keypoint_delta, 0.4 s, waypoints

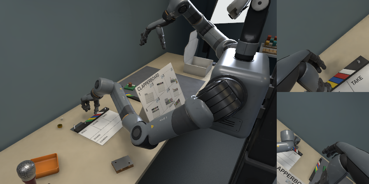R 84 279 987, 0 100 0, -87 0 49, 96, tips 17 -13 122, 29 106 123, 6 107 125, -18 107 121. L -233 645 931, -3 100 0, 85 2 -53, 39, tips 17 -19 124, 26 -74 125, 6 -74 125, -13 -40 67. Base. Camera 711, 2 49 87, 100 -4 0

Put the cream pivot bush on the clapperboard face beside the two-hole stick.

R501500500 L505498469499501518502500486t500495499i500505499m500505499r500499500
